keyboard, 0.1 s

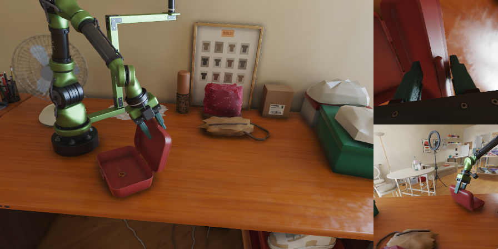R -86 442 745, 36 91 20, 79 -41 46, 46. Camera 590, 2 49 87, 100 -5 0

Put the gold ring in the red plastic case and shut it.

> a11 r4 s7
